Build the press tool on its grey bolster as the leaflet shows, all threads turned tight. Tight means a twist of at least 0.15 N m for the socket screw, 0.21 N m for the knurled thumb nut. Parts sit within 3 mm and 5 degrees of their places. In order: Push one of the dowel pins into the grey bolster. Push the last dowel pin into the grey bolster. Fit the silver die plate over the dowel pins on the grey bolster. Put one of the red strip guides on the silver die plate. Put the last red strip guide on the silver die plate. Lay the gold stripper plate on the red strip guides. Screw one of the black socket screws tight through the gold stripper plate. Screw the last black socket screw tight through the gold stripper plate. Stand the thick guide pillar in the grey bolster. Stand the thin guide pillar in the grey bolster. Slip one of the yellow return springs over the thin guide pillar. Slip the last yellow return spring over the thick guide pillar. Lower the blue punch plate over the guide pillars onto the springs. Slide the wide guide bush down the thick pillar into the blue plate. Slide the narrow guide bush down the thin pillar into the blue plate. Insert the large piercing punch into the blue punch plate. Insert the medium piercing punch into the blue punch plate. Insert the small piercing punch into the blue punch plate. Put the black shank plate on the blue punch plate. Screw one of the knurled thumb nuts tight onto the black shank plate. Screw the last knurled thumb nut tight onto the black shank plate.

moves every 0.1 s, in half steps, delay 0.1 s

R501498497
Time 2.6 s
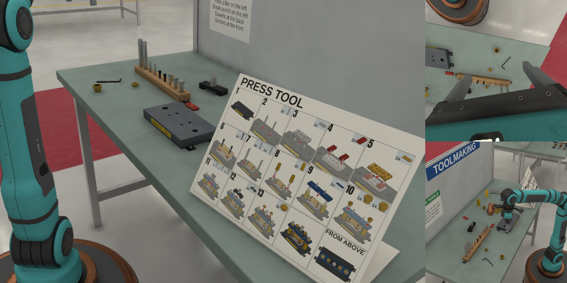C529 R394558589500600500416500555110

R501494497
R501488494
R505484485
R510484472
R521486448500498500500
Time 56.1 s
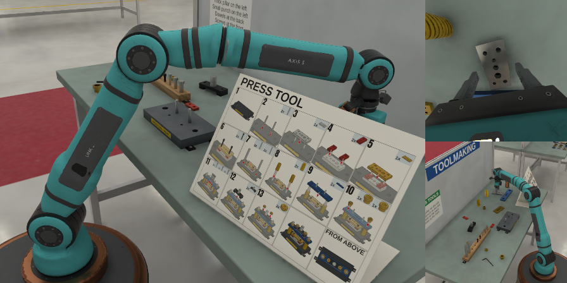C529 R601631476500600499572500430081

R499518499
R496526499
R496526499
R497520500
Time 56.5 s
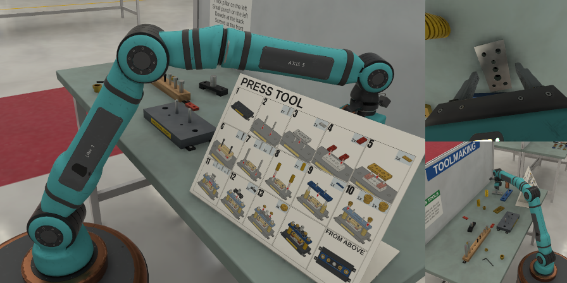C529 R601634476500600499572500430081

R497512500
hold
hold
hold
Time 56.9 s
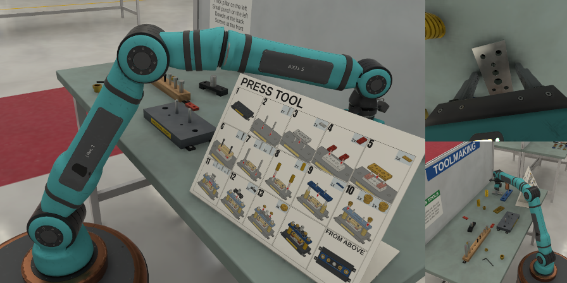C529 R601637476500600499572500430081

hold
R499496499500500500465
hold
hold
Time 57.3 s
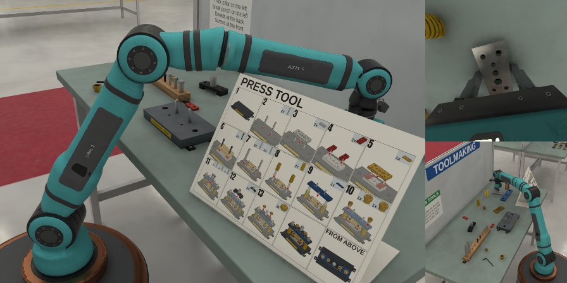C529 R601637476500600499572500430056

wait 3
R497484500
R497470500
R490450501500494500500
R480432505501486499500
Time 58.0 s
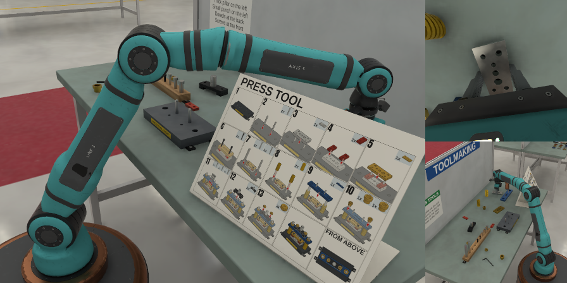C529 R602636476500600499572500430056

R460420514501466499500
R437418523501444499500
R406422535500416500500
R378430545500396500500
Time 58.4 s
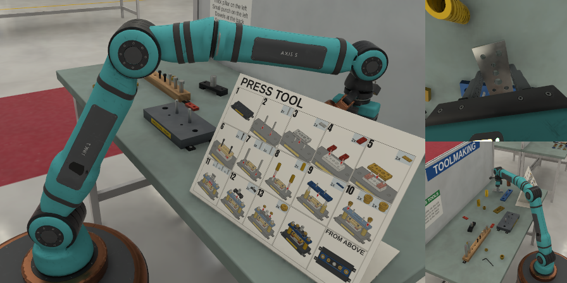C529 R595625478500600500584500446056

R356442553500384500500
R342454557500380500500
R338464558500384500500
R335472560500394500500
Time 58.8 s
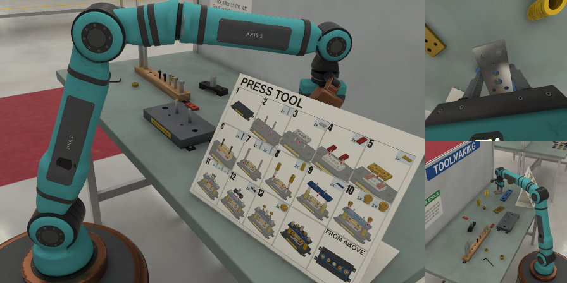C529 R573617487500600500600500507056

R335476560500414500500
R333480562500438500500
R333484561500464500500
R334486562500482500500
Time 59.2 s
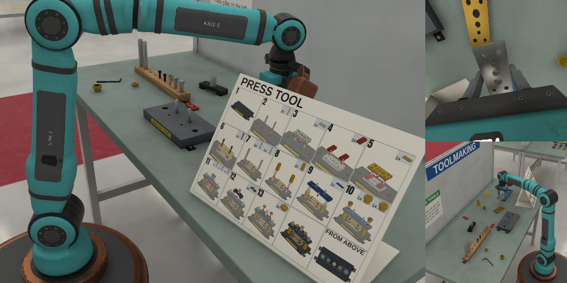C529 R547614497500600500586500551056

R334488560
R335488560
R334490561
R335492561
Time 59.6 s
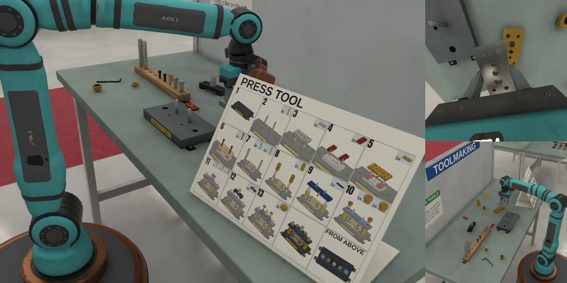C529 R521614507500600499583500555056

R336494560
R342494559
R359496551
R380498543
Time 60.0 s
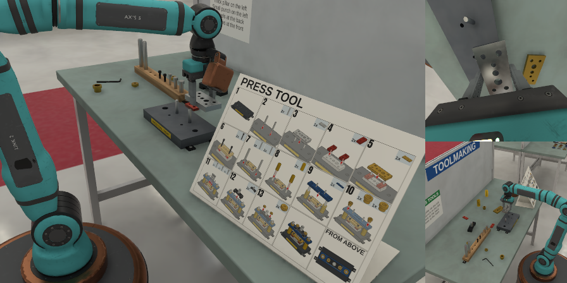C529 R495614516501600499583500555056

R411502533
R440504522
R466508511
R485506504
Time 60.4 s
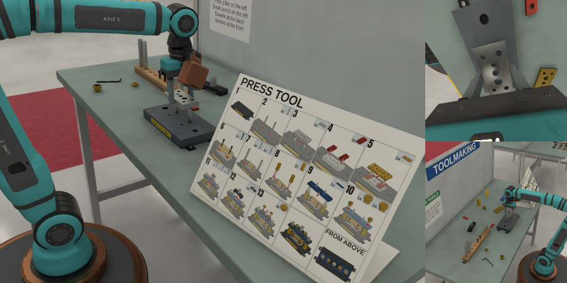C529 R481615521500600499583500555056

R494504501
hold
hold
hold
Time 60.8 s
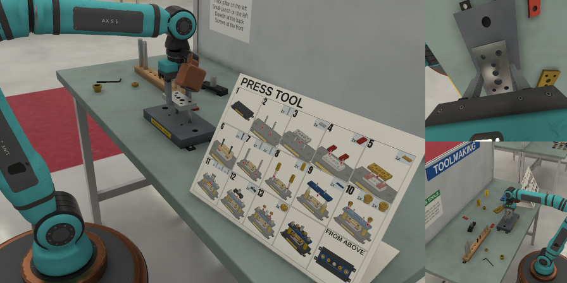C529 R480617522500600500583500555056

hold
hold
hold
R501494498
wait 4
R497494498
R497496498
R497498498
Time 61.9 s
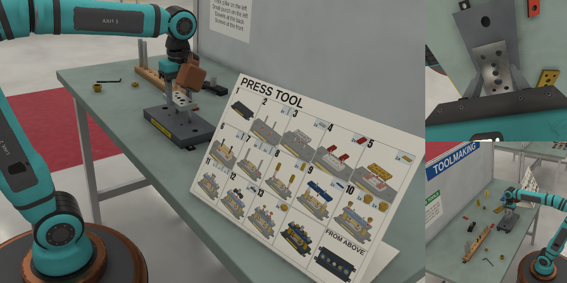C529 R480617522500600500583500555056

R498502499
R498506499
R498506499
R498508499
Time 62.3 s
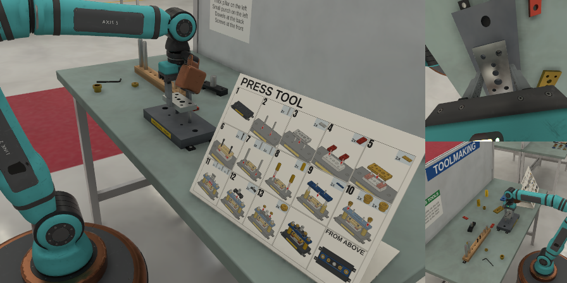C529 R480618522500600500583500555056

R498508499
R498508499
R498510499
R498508499
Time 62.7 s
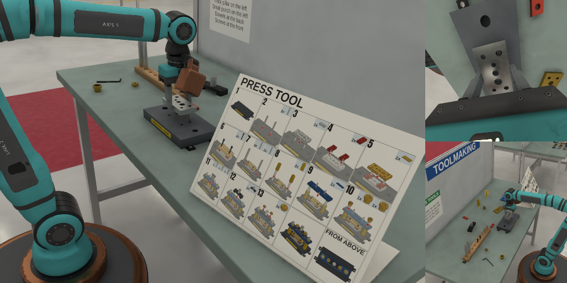C529 R480620522500600500583500555056

R498508499
R498508499
R498508499
R498508499
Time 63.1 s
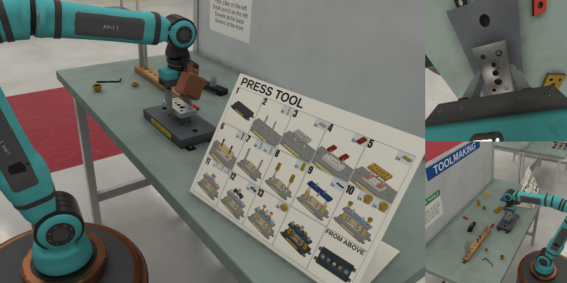C529 R480623522500600500583500555056

R499508497
R499508497
R498508499
R498508499
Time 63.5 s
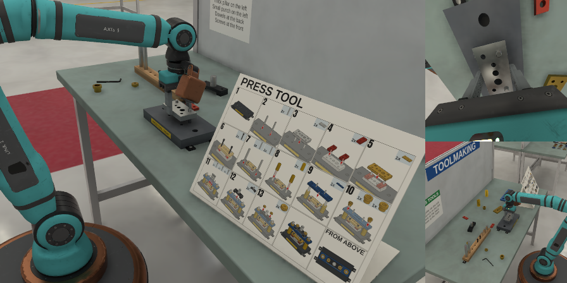C529 R480625522500600500583500555056

R498508499
R498506499
R498506499
R498508499
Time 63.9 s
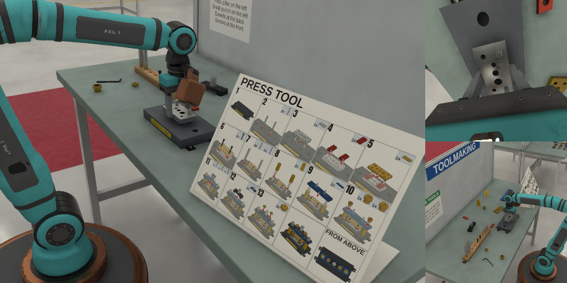C529 R480627522500600500583500555056

R498508499
R498508499
R499508497
R499506497
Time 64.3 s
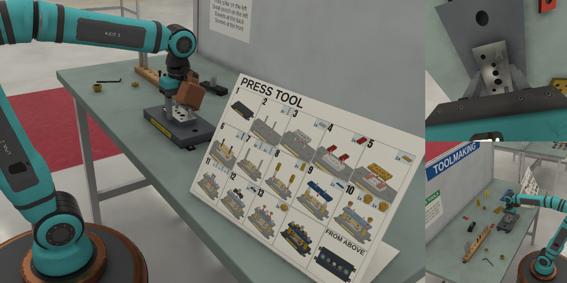C529 R480629522500600500583500555056

hold
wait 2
R498502499500500500512
hold
hold
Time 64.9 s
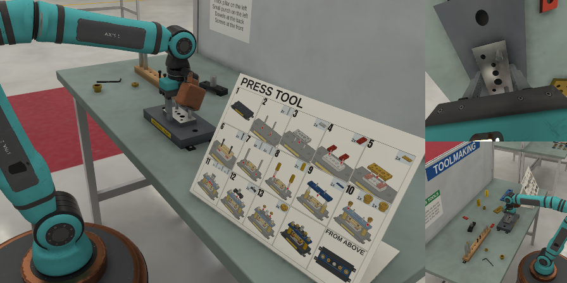C529 R480630522500600500583500555060

hold
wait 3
R498486499
R498472499
R498456499
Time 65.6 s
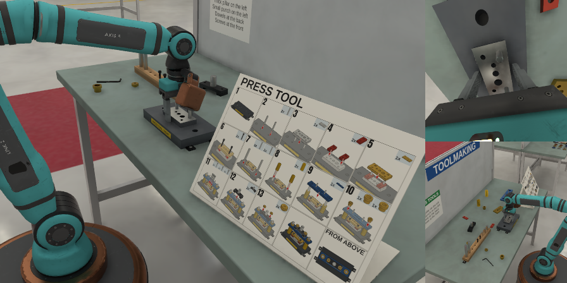C529 R480630522500600500583500555068

R500446500
R501440513
R505440529502498501500
R512448558
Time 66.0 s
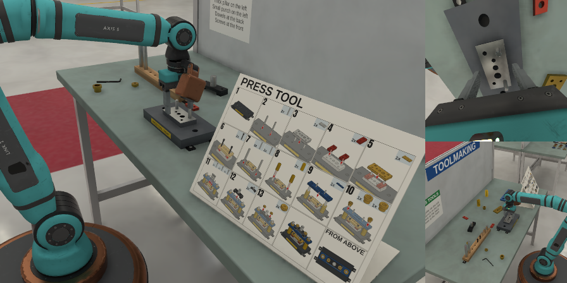C529 R480623522500600500583500555068

R518458586500496500480
R525476618
R528494637500496500500
R527516639
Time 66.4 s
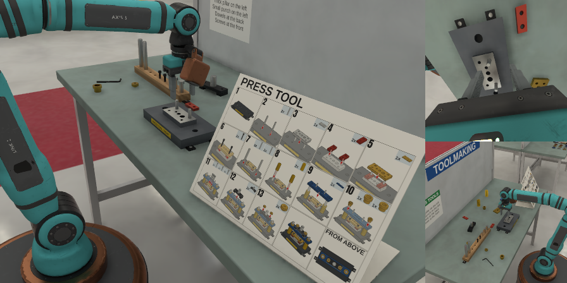C529 R483615534500600500583500556048

R524532628
R518546600502498501500
R511556571
R506560541
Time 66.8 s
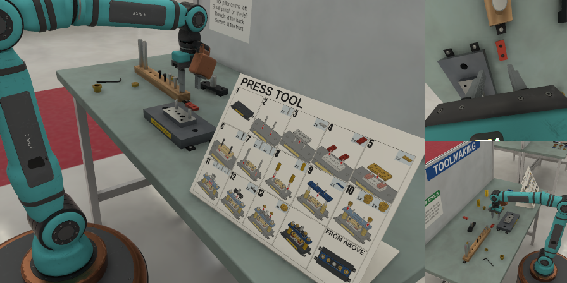C529 R487619555500600499582501557048

R502560518
R500554507
R499544502
R498528499
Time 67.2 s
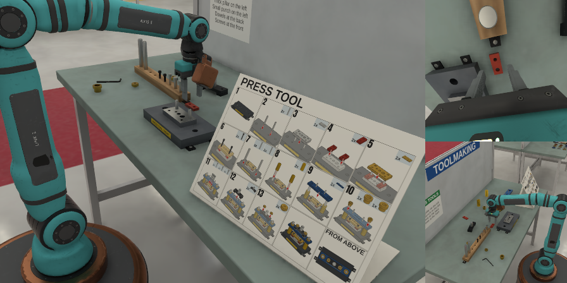C529 R488629560499600500582501558048

R498514499
hold
hold
hold
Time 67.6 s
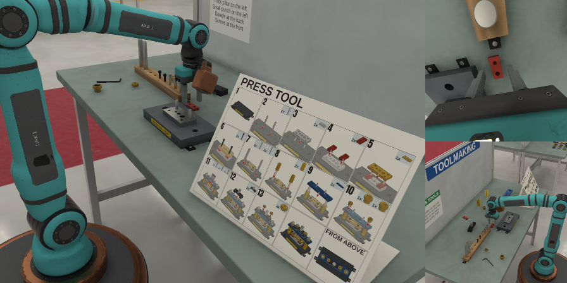C529 R488633560500600500582500558048

R498506499
R498516499501500498500
R498522499
R498524499
R498518499
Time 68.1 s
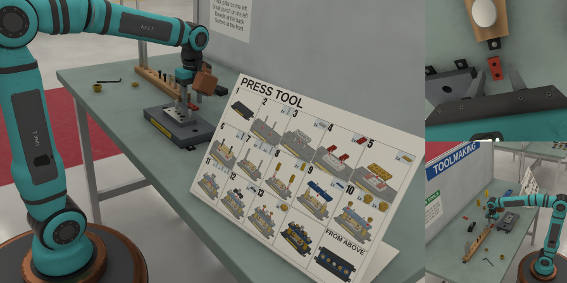C529 R488635560500600500582500558048

hold
hold
hold
hold
